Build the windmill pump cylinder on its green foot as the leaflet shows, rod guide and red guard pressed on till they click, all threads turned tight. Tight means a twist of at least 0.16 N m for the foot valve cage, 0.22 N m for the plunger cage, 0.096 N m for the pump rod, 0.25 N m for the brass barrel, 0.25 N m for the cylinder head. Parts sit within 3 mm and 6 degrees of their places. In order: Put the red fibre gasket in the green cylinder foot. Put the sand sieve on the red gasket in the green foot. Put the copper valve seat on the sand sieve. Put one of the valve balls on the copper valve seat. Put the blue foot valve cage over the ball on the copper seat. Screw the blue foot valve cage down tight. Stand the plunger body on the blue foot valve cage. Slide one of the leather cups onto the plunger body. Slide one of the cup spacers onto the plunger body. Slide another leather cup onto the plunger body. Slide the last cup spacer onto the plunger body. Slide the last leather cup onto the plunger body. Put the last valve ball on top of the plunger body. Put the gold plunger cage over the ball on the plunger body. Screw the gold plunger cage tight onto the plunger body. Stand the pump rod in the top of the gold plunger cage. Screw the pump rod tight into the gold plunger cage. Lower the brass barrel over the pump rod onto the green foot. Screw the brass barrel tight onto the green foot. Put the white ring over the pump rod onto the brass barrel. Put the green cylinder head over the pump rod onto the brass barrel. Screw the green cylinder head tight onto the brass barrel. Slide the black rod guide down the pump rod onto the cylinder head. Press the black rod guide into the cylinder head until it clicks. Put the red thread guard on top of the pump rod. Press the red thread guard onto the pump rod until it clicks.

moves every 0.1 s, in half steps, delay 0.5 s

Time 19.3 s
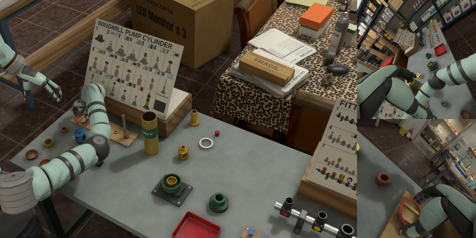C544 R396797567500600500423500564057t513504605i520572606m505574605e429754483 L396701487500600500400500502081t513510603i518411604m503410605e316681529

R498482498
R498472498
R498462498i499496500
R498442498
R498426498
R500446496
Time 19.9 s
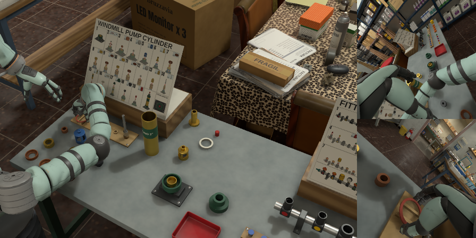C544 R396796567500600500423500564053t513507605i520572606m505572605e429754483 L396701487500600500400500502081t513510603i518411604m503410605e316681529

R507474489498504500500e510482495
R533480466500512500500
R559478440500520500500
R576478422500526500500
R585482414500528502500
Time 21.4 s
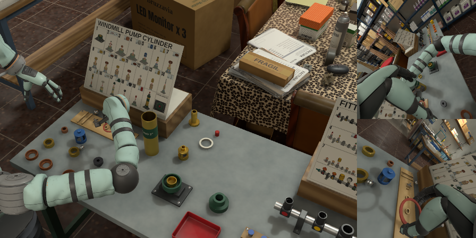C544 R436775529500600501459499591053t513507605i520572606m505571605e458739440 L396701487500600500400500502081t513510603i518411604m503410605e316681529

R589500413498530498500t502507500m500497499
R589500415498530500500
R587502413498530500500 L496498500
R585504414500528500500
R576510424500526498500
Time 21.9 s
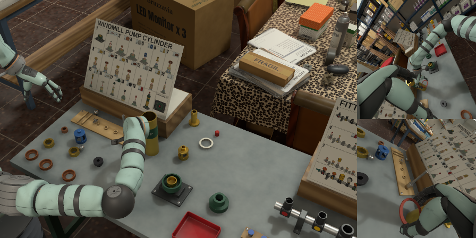C544 R461775505500600500487500599053t513507605i520572606m505571605e457728411 L396701487500600500400500502081t513510603i518411604m503410605e316681530

R563514435498522498500
R539510459498514500500t499507500
R513508483500508500500
R500514496
R496518498498500498500
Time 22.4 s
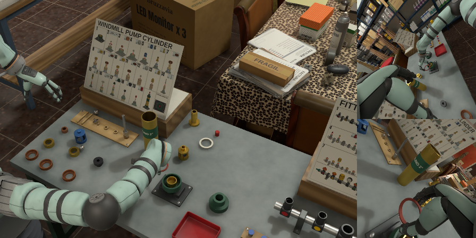C544 R483776483499600500512500599052t514507605i520572606m505571605e450716396 L396701487500600500400500502081t513510603i518411604m503410605e316682530

R496510500
hold
hold
hold
hold
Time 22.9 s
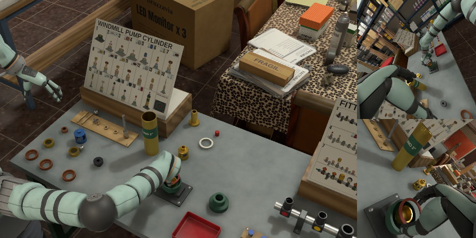C544 R493781473500600500525500597052t513507605i520572606m505571605e448714394 L396701487500600500400500502081t513510603i518411604m503410605e316682530

hold
R496496500
hold
R496496500
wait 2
R498498500
R500502500
R498506500
R498506500
R498502498
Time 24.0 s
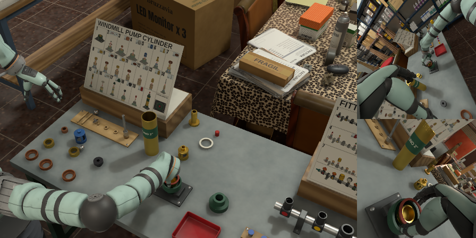C544 R493782474500600500524500597052t513507605i520572606m505571605e449715394 L396701487500600500400500502081t513510603i518411604m503410605e316682530

hold
R496496500
hold
Rt500505500i500497500m500498500
Rt500502500i500499500m500499500 L498498500
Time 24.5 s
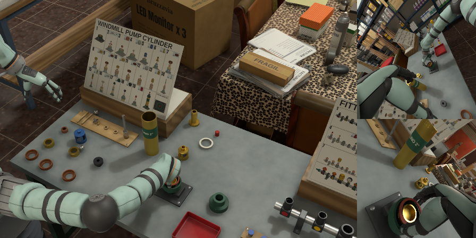C544 R493784474500600500524500597052t513507605i520572606m505571605e449716394 L396701487500600500400500502081t513510603i518411604m503410605e316682530

Rt500499500i500501500m500501500 L500500502
R498494498t500499500i500502500m500501500 L500500502
R498492498t500498500i500502500m500502500
R496484500t500497500i500503500m500503500
R496476500t500496500i500503500m500504500
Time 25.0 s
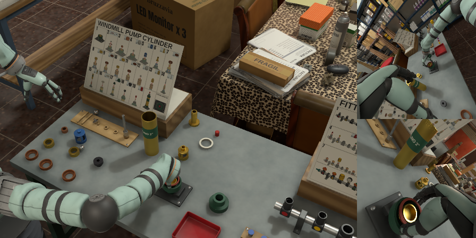C544 R493784474500600500524500597053t513507605i520572606m505571605e449716394 L396701487500600500400500502081t513510603i518411604m503410605e316682530

R494480498i500502500m500504500
R488488495
R476488496500502502500i500501500
R462484503498504502500
R432480525498506502500
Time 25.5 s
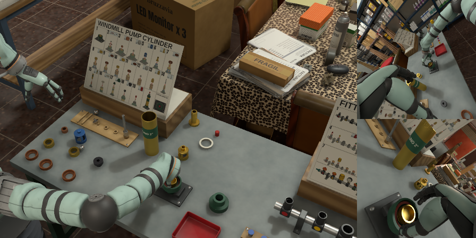C544 R493782474500600500524500597059t513504605i520575606m505574605e449715394 L397702488500600500400500502081t513510603i518411604m503410605e316682530

R408480549498508502500
R400484566498510504500
R400486576498510504500
R403488581498510504500
R407492583500512502500e544578574
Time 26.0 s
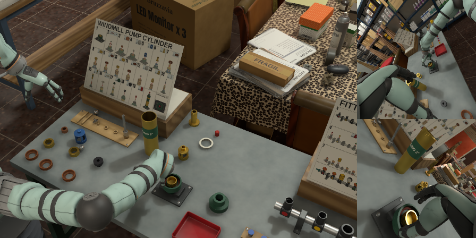C544 R486779475499600499526502596063t513501605i520577606m505577605e447712393 L397702488500600500400500502081t513510603i518411604m503410605e316682530

R407494587500512502500e539570595
R407492589500510502500e529564613
R409496589500510502500e519562620
R412498591502512500500e504548627
R414498594502512500500
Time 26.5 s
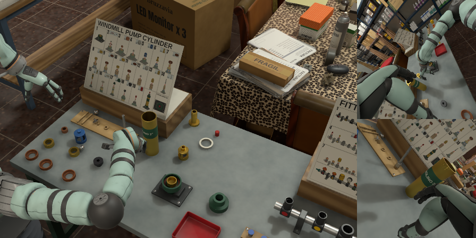C544 R460776494497600496535505593064t513501605i520577606m505577605e452720399 L397702488500600500400500502081t513510603i518411604m503410605e317682530

R414498592504510500500
R418502594504510500500
R422504596504510500500
R426506600504510498500
R434510601504508498500
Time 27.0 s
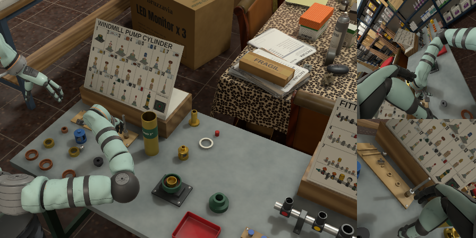C544 R436776520495600496545505589064t513501605i520577606m505577605e459737430 L397702488500600500400500502081t513510603i518411604m503410605e316682530

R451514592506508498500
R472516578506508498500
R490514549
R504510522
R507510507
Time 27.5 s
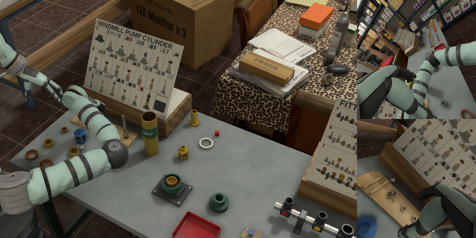C544 R414777548496600499553503585064t513501605i520577606m505577605e448741464 L396702488500600500400500502081t513510603i518411604m503410605e317681530

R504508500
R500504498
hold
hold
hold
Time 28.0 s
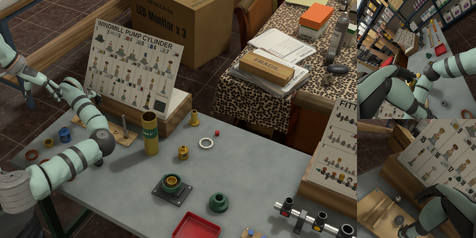C544 R409781564497600501557501582064t513501605i520577606m505577605e436744479 L396702488500600500400500502081t513510603i518411604m503410605e317681530

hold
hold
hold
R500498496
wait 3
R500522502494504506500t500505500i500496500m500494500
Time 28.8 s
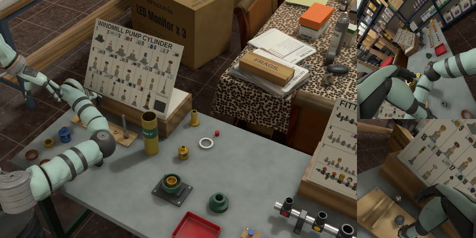C544 R410782564496600502557501582064t513501605i520577606m505577605e436745479 L396702488500600500400500502081t513510603i518411604m503410605e317681530

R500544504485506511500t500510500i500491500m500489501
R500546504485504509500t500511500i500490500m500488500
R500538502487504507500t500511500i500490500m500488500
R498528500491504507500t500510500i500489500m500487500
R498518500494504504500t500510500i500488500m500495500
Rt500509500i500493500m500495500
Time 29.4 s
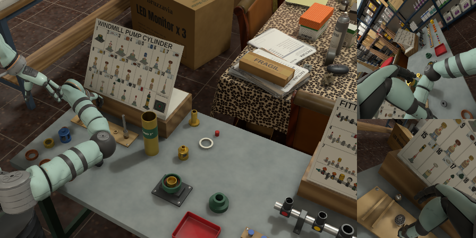C544 R410785564495600500558503582062t513502605i520577606m505576605e435746479 L396702488500600500400500502081t513510603i518411604m503410605e317681530

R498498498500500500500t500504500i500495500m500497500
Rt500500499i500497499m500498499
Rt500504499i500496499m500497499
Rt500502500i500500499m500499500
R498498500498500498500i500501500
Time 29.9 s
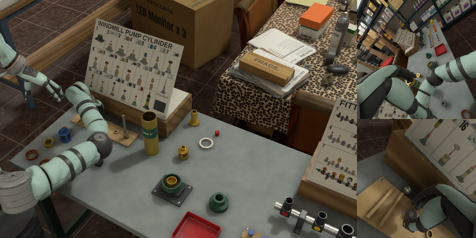C544 R410795564487599489560517578029t513518605i520560606m505558606e431750482 L396702488500600500400500502081t513510603i518411604m503410605e317681530

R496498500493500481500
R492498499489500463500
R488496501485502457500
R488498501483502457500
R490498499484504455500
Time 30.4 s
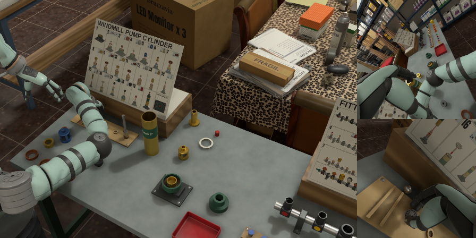C544 R410795564487598489560517578018t513524604i520554605m505555605e431750482 L396702488500600500400500502081t513510603i518411604m503410605e317681530

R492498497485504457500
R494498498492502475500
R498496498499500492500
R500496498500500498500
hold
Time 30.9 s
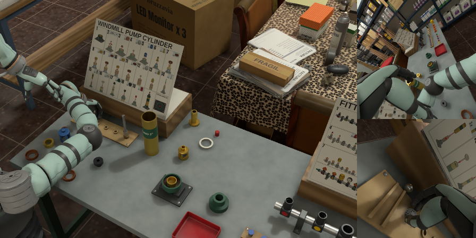C544 R410796565512597479564508576019t513524605i520555605m505555605e421747490 L396702488500600500400500502081t513510603i518411604m503410605e317681530

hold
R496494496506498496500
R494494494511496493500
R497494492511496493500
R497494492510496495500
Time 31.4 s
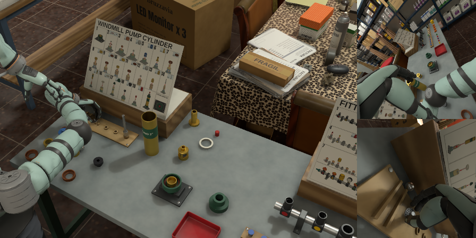C544 R409796565535589470567499575019t513524605i520555605m505555605e413747494 L396702488500600500400500502081t513510603i518411604m503410605e317681530

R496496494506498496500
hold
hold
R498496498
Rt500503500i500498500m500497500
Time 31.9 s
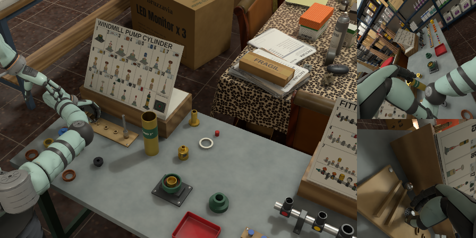C544 R409795564539589477565492576019t513524605i520555605m505555605e415747493 L396702488500600500400500502081t513510603i518411604m503410605e317681530

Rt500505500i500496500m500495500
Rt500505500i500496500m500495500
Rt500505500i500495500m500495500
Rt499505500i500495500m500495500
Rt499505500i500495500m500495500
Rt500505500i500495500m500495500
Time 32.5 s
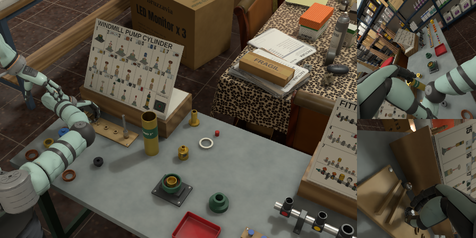C544 R409795564541589479564489576018t513524605i520555605m505554605e416747492 L396702488500600500400500502081t513510603i518411604m503410605e317681530

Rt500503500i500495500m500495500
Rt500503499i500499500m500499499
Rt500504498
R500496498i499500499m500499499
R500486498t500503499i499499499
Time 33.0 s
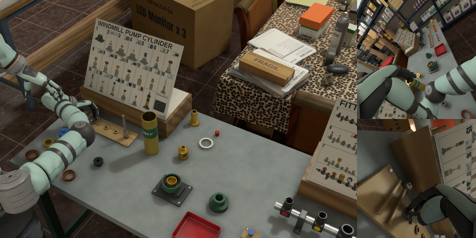C544 R409795564540589479564489576003t513532605i520548605m505547606e416747492 L396702488500600500400500502081t513510603i518411604m503410605e317681530

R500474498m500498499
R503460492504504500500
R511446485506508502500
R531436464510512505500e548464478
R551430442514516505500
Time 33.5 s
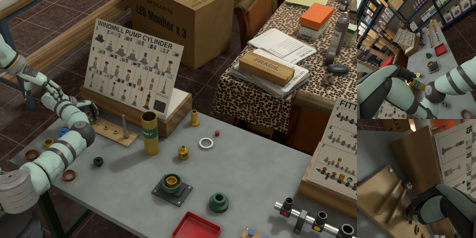C544 R409795564541589479564489576000t513533604i520547606m505546606e416747492 L396702488500600500400500502081t513510603i518411604m503410605e317681530

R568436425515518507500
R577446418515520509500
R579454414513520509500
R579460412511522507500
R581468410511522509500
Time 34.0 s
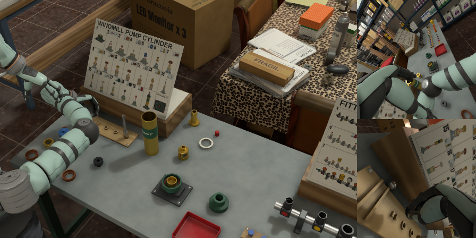C544 R412784560538591482568486572001t513533605i520547605m505545605e423741490 L396702488500600500400500502081t513510603i518411604m503410605e317682530

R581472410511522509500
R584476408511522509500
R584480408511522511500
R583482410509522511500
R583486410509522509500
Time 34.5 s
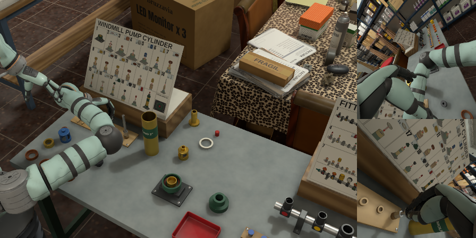C544 R433770538528595491581482556001t513533605i520547605m505545605e445730468 L396702488500600500400500502081t513510603i518411604m503410605e317682530

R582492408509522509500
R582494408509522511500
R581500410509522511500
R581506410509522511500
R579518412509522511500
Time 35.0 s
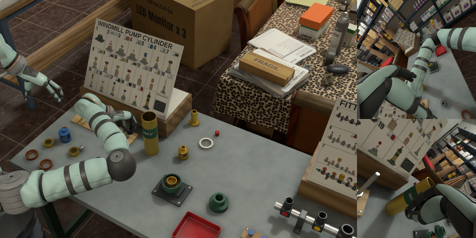C544 R456765513517598498592485537001t513533605i520547605m505545605e457725437 L397702488500600500400500502081t513510603i518411604m503410605e317682530

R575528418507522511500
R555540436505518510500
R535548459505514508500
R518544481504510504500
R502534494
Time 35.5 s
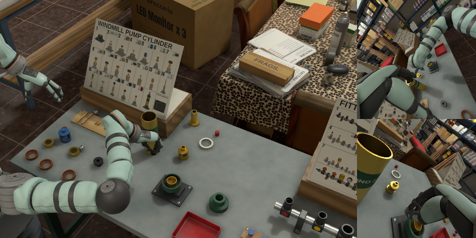C544 R479766488507600505598492516001t513533605i520547605m505545605e455719407 L397702488500600500400500502081t513510603i518411604m503410605e316682530

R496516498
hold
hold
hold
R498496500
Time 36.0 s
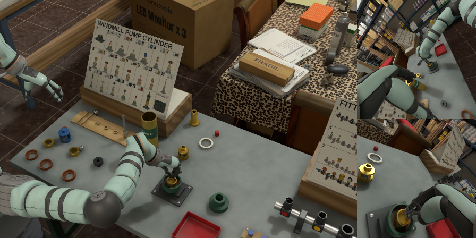C544 R493777474499599510600500500001t513533605i520547605m505545605e451717398 L397702488500600500400500502081t513510603i518411604m503410605e316682530

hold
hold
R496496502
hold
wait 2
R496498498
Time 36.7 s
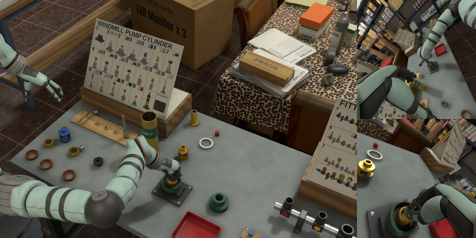C544 R493780473500599510600500500001t513533605i520547605m505545605e451717398 L397702488500600500400500502081t513510603i518411604m503410605e316682530

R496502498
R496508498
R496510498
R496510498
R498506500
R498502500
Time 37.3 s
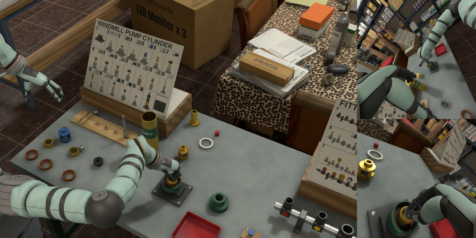C544 R492780474500599510600500500001t513533605i520547605m505545605e451717398 L397702488500600500400500502081t513510603i518411604m503410605e316682530

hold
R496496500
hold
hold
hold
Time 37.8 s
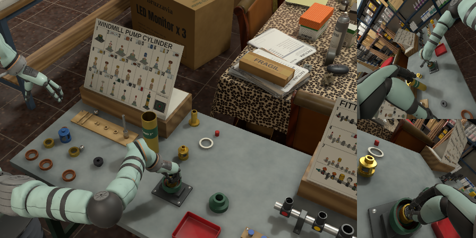C544 R492784473500600510600500500001t513533605i520547605m505545605e452718398 L397702488500600500400500502081t513510603i518411604m503410605e316682530

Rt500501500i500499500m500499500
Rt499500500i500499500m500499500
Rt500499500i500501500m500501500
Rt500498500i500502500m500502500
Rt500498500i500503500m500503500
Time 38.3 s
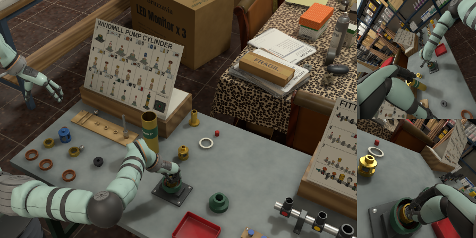C544 R492784473500600510600500500001t513533605i520547605m505545605e452718398 L397702488500600500400500502081t513510603i518411604m503410605e316682530

Rt500497500i500504500m500504500
Rt500490500i500508500m500509500
Rt500483499i500513500m500513500
Rt501477499i500514500m500517500
Ri500509500m500517500
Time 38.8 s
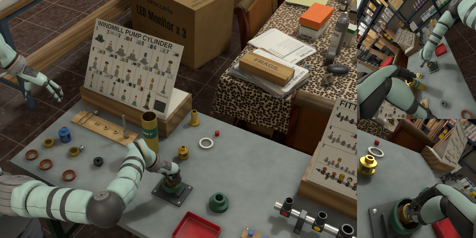C544 R492784473500599510600500500004t512531605i520548606m505547606e452718399 L397702488500600500400500502081t513510603i518411604m503410605e316682530

Rt500495500m500515500
Rt500502501m500505500
R498494500m500498500
Rm500495500
R496488500t500501500
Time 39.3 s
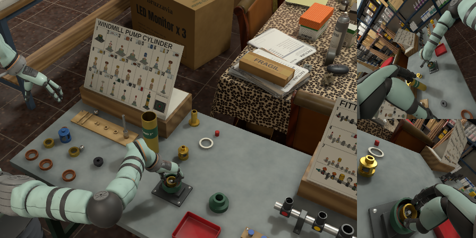C544 R492783473500600510600500500035t513514604i520563606m505561605e452718399 L396702488500600500400500502081t513510603i518411604m503410605e316682530

R496478498
R496476500
R494482502500498500500
R481484513498494500500
R458482527498488500500
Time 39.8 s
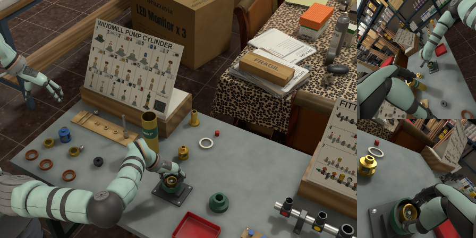C544 R492783473500600510600500500040t513513605i520565606m505567605e452718399 L396702488500600500400500502081t513510603i518411604m503410605e316682530

R432482545498482500500
R411486561498476500500
R398488568498474500500
R396492570498472500500
R396494570498472500500
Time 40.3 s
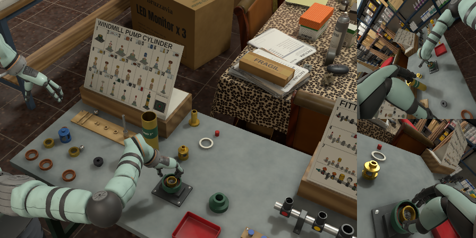C544 R489779476499600509600500503039t513513605i520565606m505566605e452717398 L397702488500600500400500502081t513510603i518411604m503410605e316682530

R394496570498472500500e518530580
R394496570498472500500e511526591
R394498572498472500500e504528601
R394500572498472500500e496526606
R396500570498472500500
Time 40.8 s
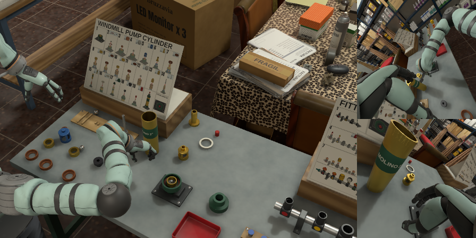C544 R467777491498600507597500524039t513513605i520565606m505566605e456723409 L396702488500600500400500502081t513510603i518411604m503410605e316682530

R396500570498472500500
R394502570500472500500
R394502570500472500500
R394504568500472498500
R394506568500472498500
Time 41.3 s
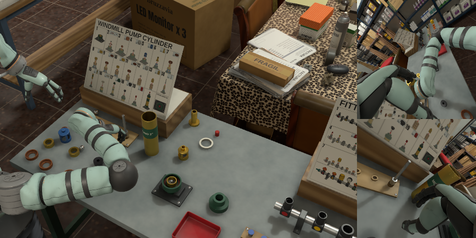C544 R435777513498600504586500552039t513513605i520565606m505566605e458730435 L396702488500600500400500502081t513510603i518411604m503410605e317682530

R396508570500472500500
R398510568500472500500
R403512564500472498500e430536569
R419514554502478500500
R447516536502486500500
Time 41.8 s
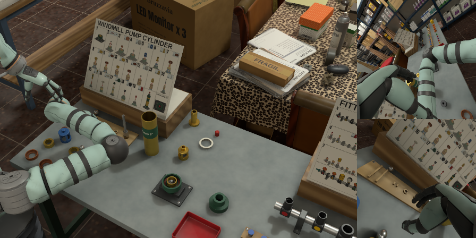C544 R406778533499600501569500572039t513513605i520565606m505566605e449734464 L396702488500600500400500502081t513510603i518411604m503410605e317682530

R472514518502490500500
R490512505
R498508498
R502502498
hold
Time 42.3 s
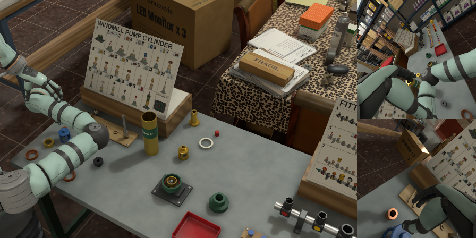C544 R381783551500600499550501587039t513513605i520565606m505566605e430741484 L396702488500600500400500502081t513510603i518411604m503410605e317682530

hold
hold
hold
hold
R498498496
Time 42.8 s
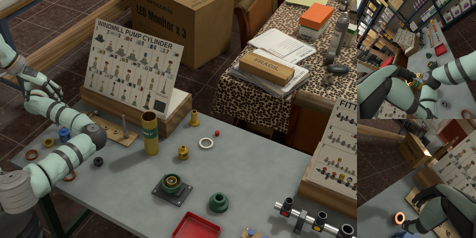C544 R379785552500600500547500588039t513513605i520565606m505566605e428744486 L396702488500600500400500502081t513510603i518411604m503410605e317682530

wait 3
R500520498
R500542498
R498546498 L498498498
R498538498
R498526498
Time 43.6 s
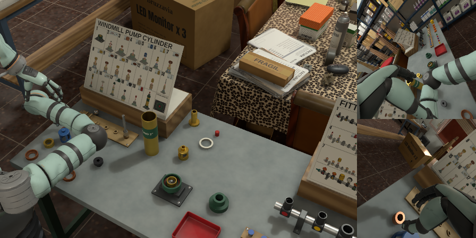C544 R379786552500600500547500588039t513513605i520565606m505566605e428744486 L396702488500600500400500502081t513510603i518411604m503410605e317682530

R498516498
R498508498
hold
hold
hold
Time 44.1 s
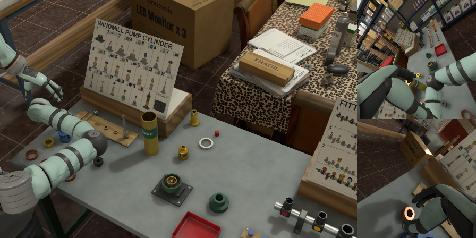C544 R380796552500600500547500588039t513513605i520565606m505566605e428750485 L396702488500600500400500502081t513510603i518411604m503410605e317682530

Rt500505500i500494500m500495501
Rt500511500i500488500m500489501
Rt500512500i500488500m500488500
Rt500507500i500493500m500494500
Rt500500499m500499499
Rt500505498i499496498m500498498
Rt501508498i499495498m500496498
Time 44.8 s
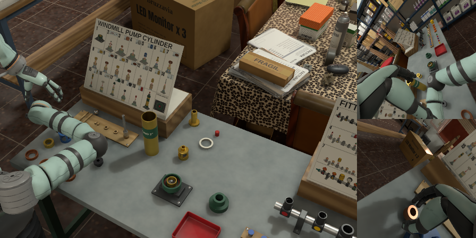C544 R379798552500600500547500588038t513514605i520564606m505565605e427752485 L396702488500600500400500502081t513510603i518411604m503410605e317682530

Rt501509498m500497499
R498490498
R498480498
R502468496
R509454491500498500500i499495499m500497499
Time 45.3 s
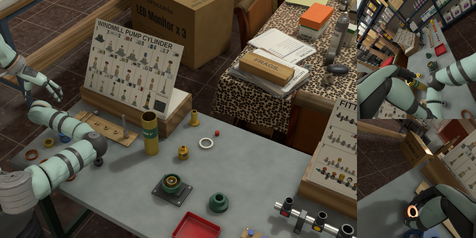C544 R380798552500600500547500588022t513521604i520554606m505556605e427752485 L396702488500600500400500502081t513510603i518411604m503410605e317682530

R528444478500496500500
R557438460500496500500
R581442442500494500500
R594454433498492500500
R600464430498494500500
